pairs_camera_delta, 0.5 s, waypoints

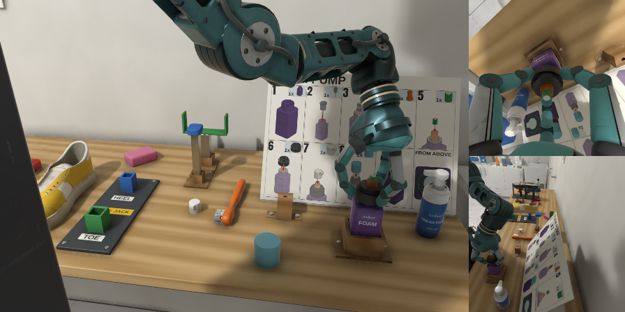R 243 61 688, 1 90 44, -32 -41 85, 43, tips 0 -30 151, 27 15 152, -24 14 151. Base. Camera 482, -1 -90 -44

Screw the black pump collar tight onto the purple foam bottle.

position x=+0 y=-1 z=+0 rotation rx=-0.1 ry=+14.3 rz=+7.4 grip=+3 thumb thumb_x=+0 thumb_y=-2 thumb_z=+0 index index_x=+2 index_y=+2 index_z=+0 middle middle_x=-2 middle_y=+2 middle_z=+0 | base forward=+0 left=+0 turn_left=+0.0
